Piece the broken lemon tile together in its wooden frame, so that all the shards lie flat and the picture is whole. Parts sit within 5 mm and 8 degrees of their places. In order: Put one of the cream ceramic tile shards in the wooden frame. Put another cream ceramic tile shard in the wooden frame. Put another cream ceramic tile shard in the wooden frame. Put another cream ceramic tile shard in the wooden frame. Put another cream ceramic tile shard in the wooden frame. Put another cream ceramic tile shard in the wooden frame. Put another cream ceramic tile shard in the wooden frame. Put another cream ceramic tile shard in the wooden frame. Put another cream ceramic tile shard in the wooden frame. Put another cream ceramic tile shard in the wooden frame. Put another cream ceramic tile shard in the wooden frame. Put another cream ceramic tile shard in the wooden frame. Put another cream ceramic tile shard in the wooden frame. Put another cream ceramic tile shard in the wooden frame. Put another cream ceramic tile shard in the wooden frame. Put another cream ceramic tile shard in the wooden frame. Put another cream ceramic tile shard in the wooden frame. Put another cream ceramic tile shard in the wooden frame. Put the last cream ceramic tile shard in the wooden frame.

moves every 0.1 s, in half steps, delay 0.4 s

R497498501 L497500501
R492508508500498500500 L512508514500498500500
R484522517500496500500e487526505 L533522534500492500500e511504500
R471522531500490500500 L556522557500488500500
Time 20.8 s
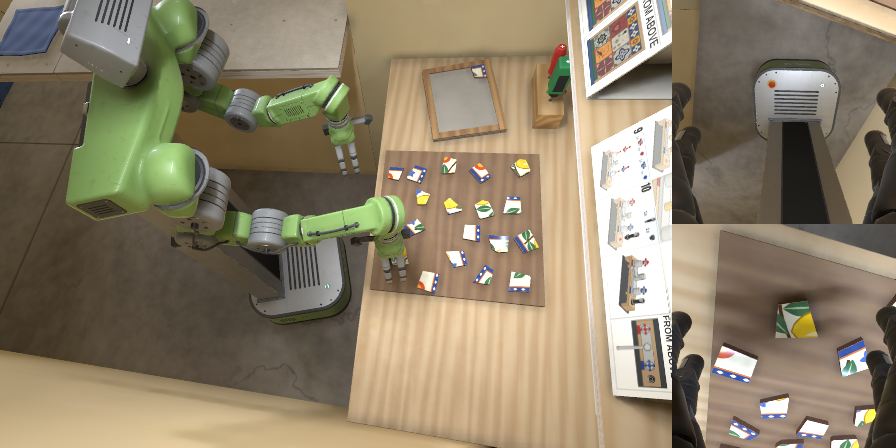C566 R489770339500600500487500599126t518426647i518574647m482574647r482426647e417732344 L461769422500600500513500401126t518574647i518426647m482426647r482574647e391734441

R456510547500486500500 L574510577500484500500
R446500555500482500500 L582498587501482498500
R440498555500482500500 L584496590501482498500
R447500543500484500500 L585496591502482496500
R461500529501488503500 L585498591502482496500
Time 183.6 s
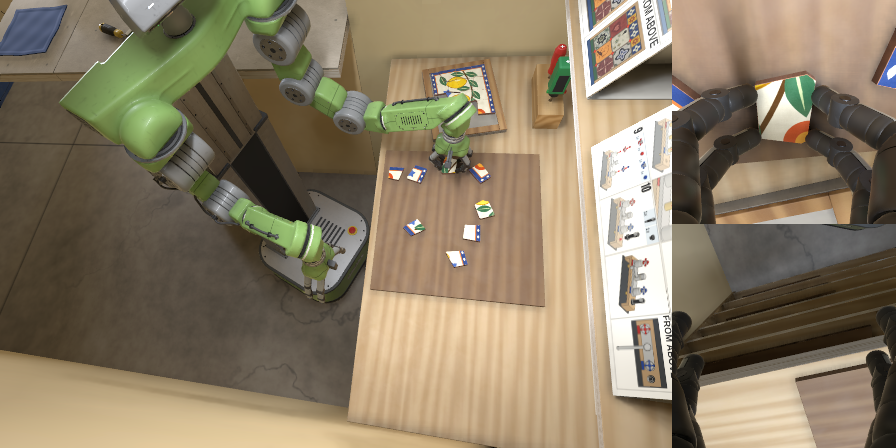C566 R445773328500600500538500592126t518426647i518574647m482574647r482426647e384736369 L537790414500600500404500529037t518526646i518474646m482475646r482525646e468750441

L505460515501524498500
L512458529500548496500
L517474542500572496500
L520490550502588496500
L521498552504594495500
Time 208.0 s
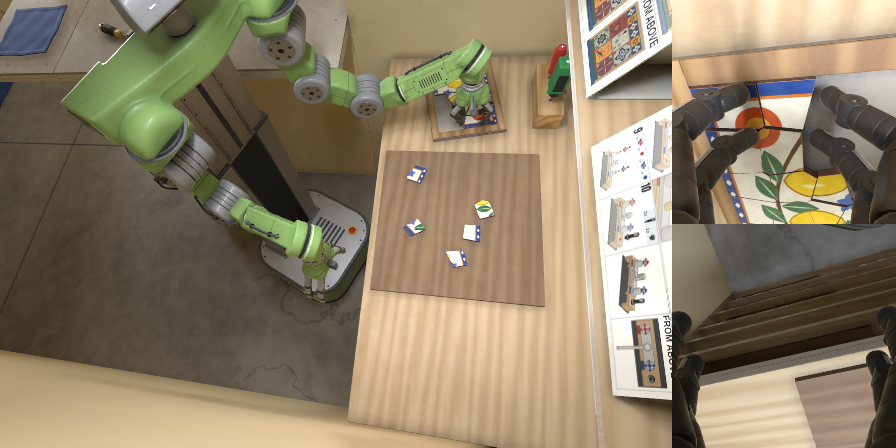C566 R445773328500600500538500592126t518426647i518574647m482574647r482426647e384736369 L557785451509600500401509510053t518534646i518466647m482470647r482531647e479749453

L496498412506592502500
L496498412506594502500
L496498412506594501500
L496496412504592502500
L496496412504592502500
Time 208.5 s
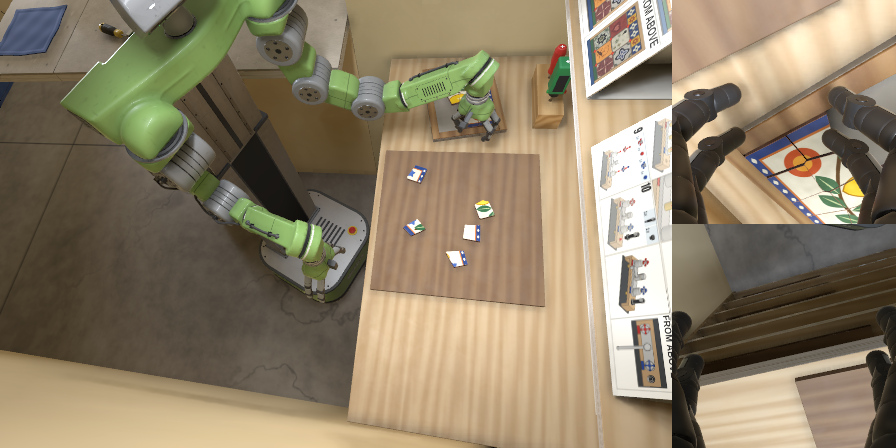C566 R445773328500600500538500592126t518426647i518574647m482574647r482426647e384736369 L557782435507600500423505564061t518538646i518462647m482462647r482539647e481745448

L496498412504592502500e514470458
L496498412504594502500e516468457
L498496412501594503500e516466457
Re501502498 L496498413501592503500e519466456
L496498413501592503500
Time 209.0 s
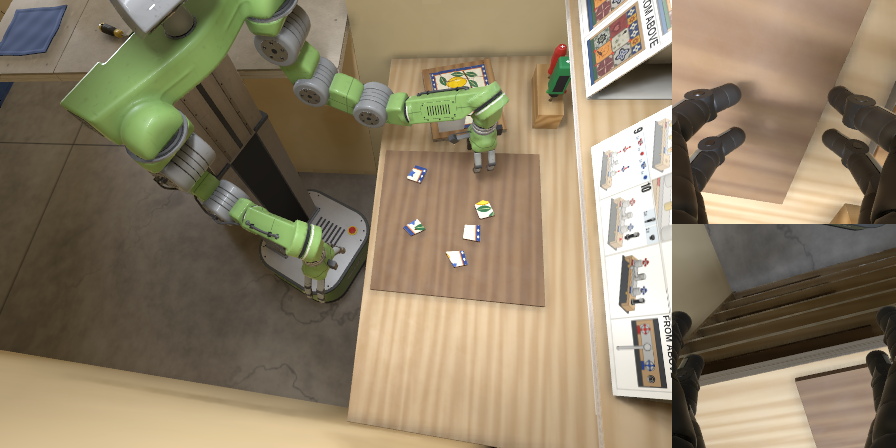C566 R445773328500600500538500592126t518426647i518574647m482574647r482426647e384736369 L557782408504600500510499600061t518538646i518462647m482462647r482539647e485738435

L497498416499590502500
L499496421498582499500
L498498438498566499500
L498498458500546500500
L498498480500524500500
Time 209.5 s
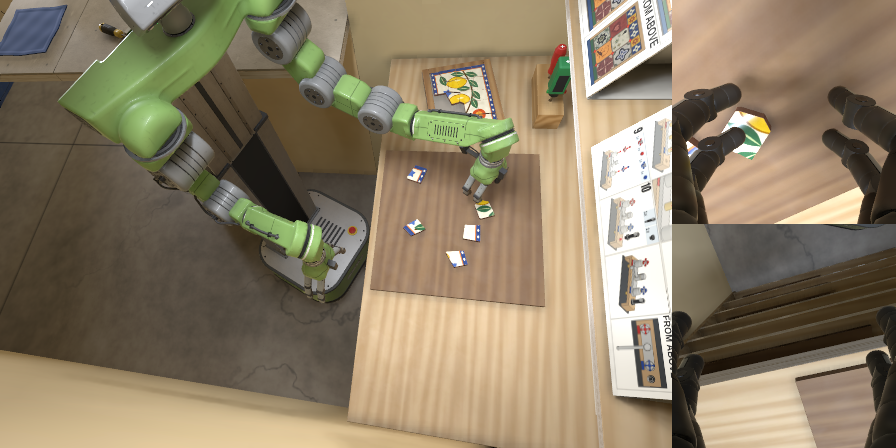C566 R445773328500600500538500592126t518426647i518574647m482574647r482426647e384736369 L557782386501600501578499563061t518538646i518462647m482462647r482539647e489730425

L498496495498508499500
hold
hold
hold
hold
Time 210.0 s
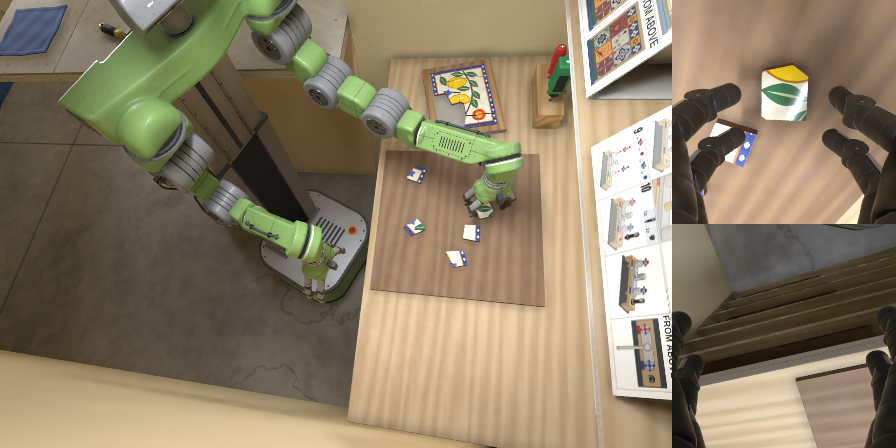C566 R445773328500600500538500592126t518426647i518574647m482574647r482426647e384736369 L557782374500600501598500522061t518538646i518462647m482462647r482539647e492722416

L499500502
hold
hold
hold
L497522503t500495500i500505500m500505500r500495500e503520499
L496544505e502526501
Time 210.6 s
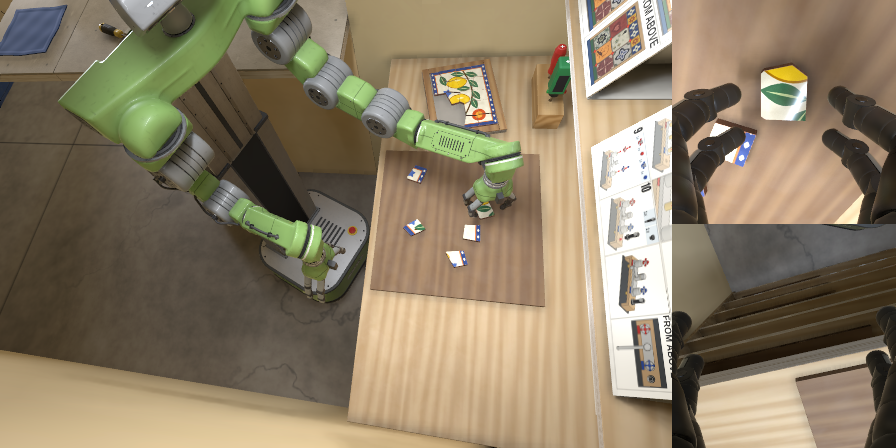C566 R445773328500600500538500592126t518426647i518574647m482574647r482426647e384736369 L557782374500600500598500522061t518538646i518462647m482462647r482539647e492723416

L498542504r500495500
L499522502t500497500i500505499m500505499r500495499
L497510501t500499500i500501500m500501500r500498500
hold
hold
Lt500495500i500505500m500505500r500495500
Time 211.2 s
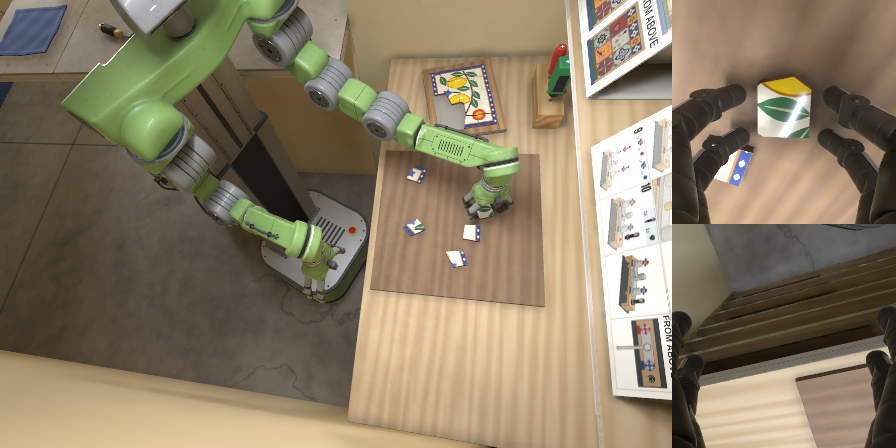C566 R445773328500600500538500592126t518426647i518574647m482574647r482426647e384736369 L557789374500600500598500522052t518534646i518466647m482466647r482535647e492726417

Li500505500
Lt500495500i500505500m500505500
Lt500495500i500505500m500505500r500495500
Lt500495500i500505500m500505500r500495500
Lt500501500i500505500m500501500r500499500
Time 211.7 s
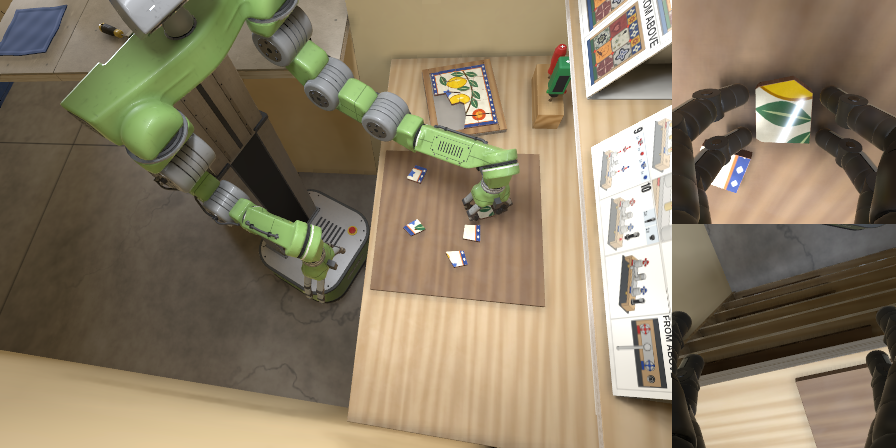C566 R445773328500600500538500592126t518426647i518574647m482574647r482426647e384736369 L557790374500600500598500522048t518532646i518468647m482468647r482533647e492727417

L498498504t500497499i500505499m500505499r500495499
L498486504t500493498i500510497m500510497r500490497
L498472506t500489497i500513496m500515496r500485496
L494460530501502498500m500514496
L491458561499506497500
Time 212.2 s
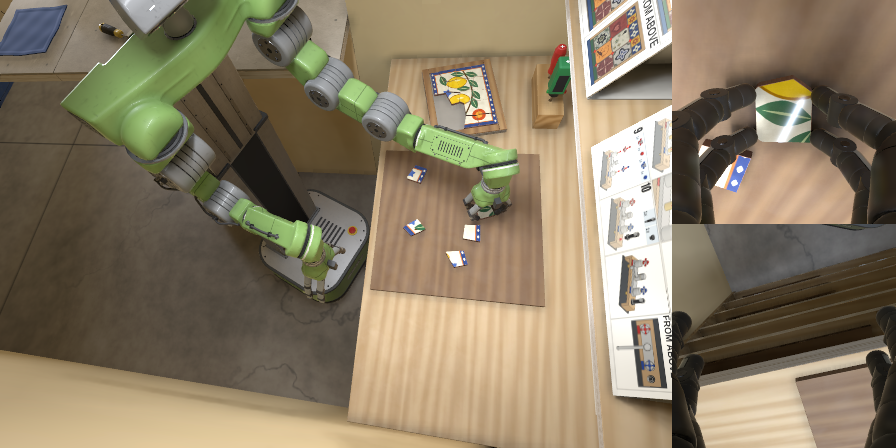C566 R445773328500600500538500592126t518426647i518574647m482574647r482426647e384736369 L557790374500600500598500522038t518527647i518472647m482472647r482529647e492727417

L490472591499508497500
L488490610502510496500
L487500618502510496500
L487500618502510496500
L487500618502512496500
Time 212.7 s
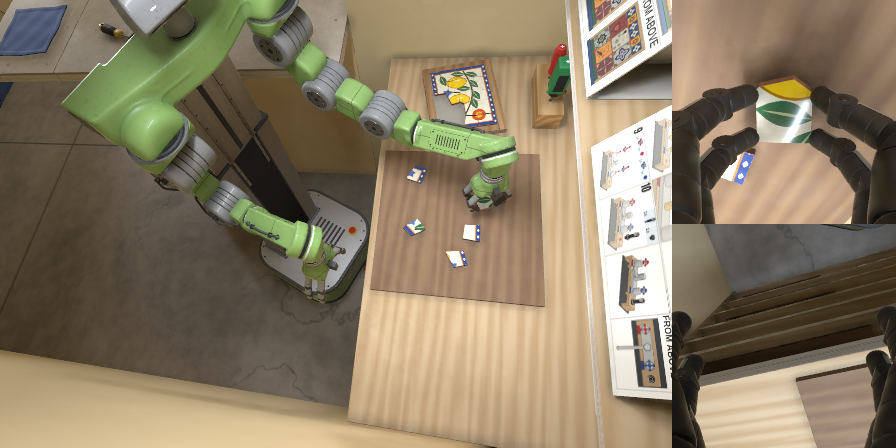C566 R445773328500600500538500592126t518426647i518574647m482574647r482426647e384736369 L556783381502600499598499520036t518526646i518474646m482473646r482528647e489729421

L487500618502512494500
L487500618502510494500
L487500618502510496500
L487500618502512496500
L487500616502512494500
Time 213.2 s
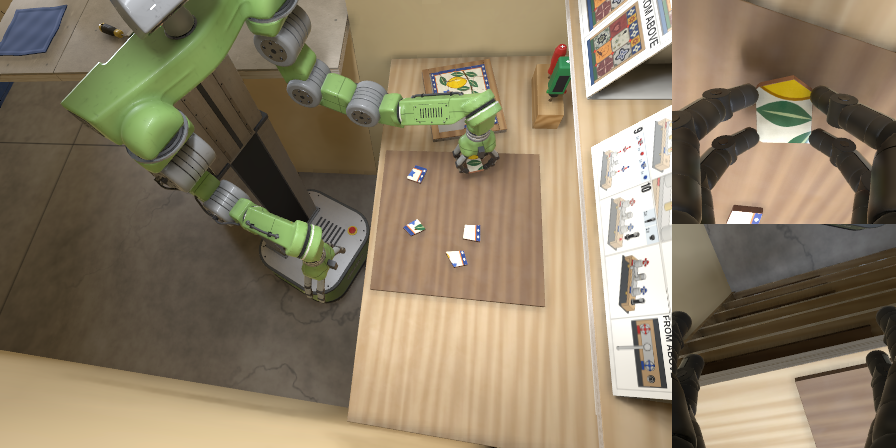C566 R445773328500600500538500592126t518426647i518574647m482574647r482426647e384736369 L553782411506600499599494510036t518526646i518474646m482473646r482528647e478737438

L487500612502510494500
L486500605502508494500
L488506584503506497500
L493512558503506499500
L496508531
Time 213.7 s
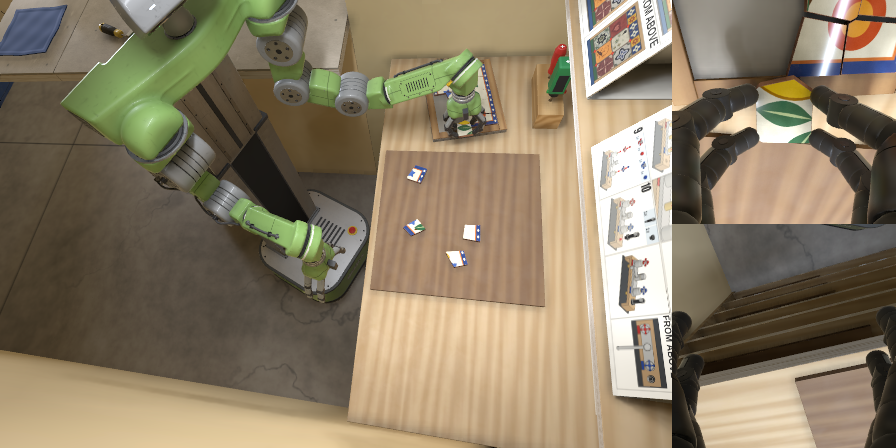C566 R445773328500600500538500592126t518426647i518574647m482574647r482426647e384736369 L550782443511599498599489500036t518526646i518474646m482473646r482528647e469741451

hold
hold
hold
L498498499501500498500
hold
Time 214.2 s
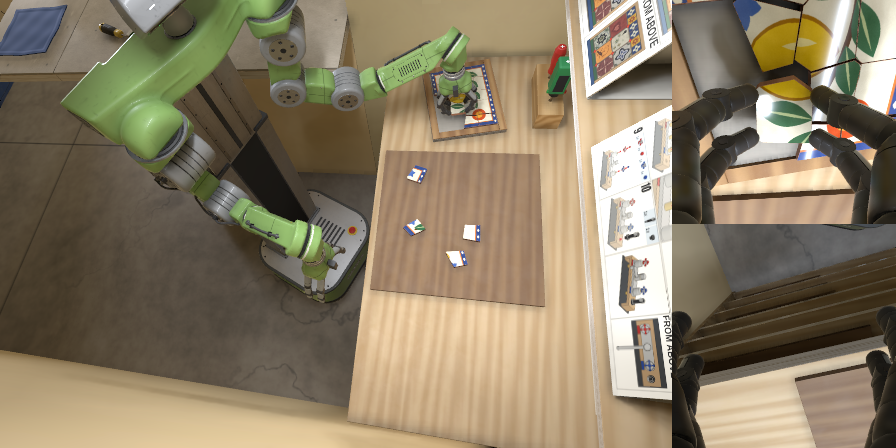C566 R445773328500600500538500592126t518426647i518574647m482574647r482426647e384736369 L547784462514599498599486494036t518526646i518474646m482473646r482528647e465743457

L497506501
L497518501500498500500
L497520501
L498510504501496498500
L499502506
